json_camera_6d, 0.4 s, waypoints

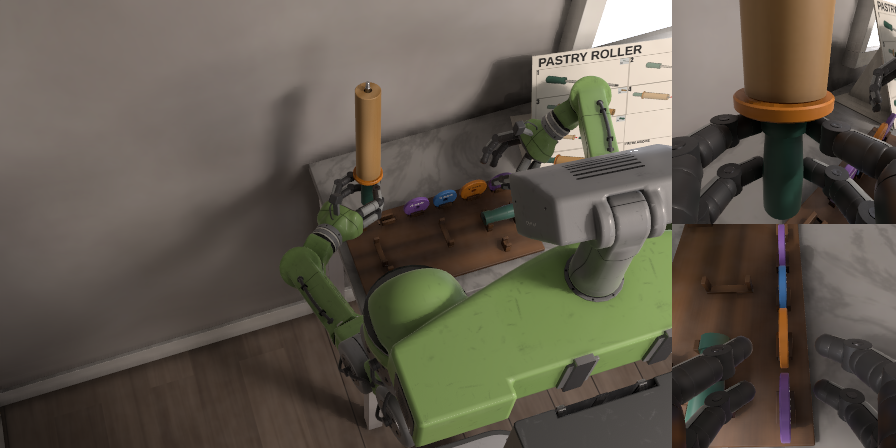R 346 -113 1926, -65 55 52, -30 -82 49, 43, tips 18 -29 147, 18 30 147, -18 30 147, -18 -30 147. L 67 -79 1863, 52 -66 54, 85 38 -35, 22, tips 18 19 145, 18 -19 146, -18 -19 146, -18 19 146. Base. Camera 1710, -3 -50 -87
{"right": {"position": [0.346, -0.113, 1.926], "rotation": [-0.696, -0.163, -0.699, -0.299, -0.819, 0.489], "gripper": 0.043, "thumb": [0.018, -0.029, 0.147], "index": [0.018, 0.030, 0.147], "middle": [-0.018, 0.030, 0.147], "ring": [-0.018, -0.030, 0.147]}, "left": {"position": [0.067, -0.079, 1.863], "rotation": [-0.026, -0.645, -0.764, 0.854, 0.384, -0.352], "gripper": 0.022, "thumb": [0.018, 0.019, 0.145], "index": [0.018, -0.019, 0.146], "middle": [-0.018, -0.019, 0.146], "ring": [-0.018, 0.019, 0.146]}, "base": [0.000, 0.000, 0.000]}

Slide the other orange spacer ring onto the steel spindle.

{"right": {"position": [0.321, -0.093, 1.947], "rotation": [-0.695, -0.158, -0.701, -0.300, -0.823, 0.483], "gripper": 0.018, "thumb": [0.018, -0.017, 0.144], "index": [0.018, 0.012, 0.143], "middle": [-0.018, 0.012, 0.143], "ring": [-0.018, -0.012, 0.143]}, "left": {"position": [0.066, -0.079, 1.862], "rotation": [-0.027, -0.642, -0.766, 0.854, 0.384, -0.351], "gripper": 0.007, "thumb": [0.018, -0.011, 0.128], "index": [0.018, 0.023, 0.122], "middle": [-0.018, 0.022, 0.122], "ring": [-0.018, -0.023, 0.119]}, "base": [0.000, 0.000, 0.000]}
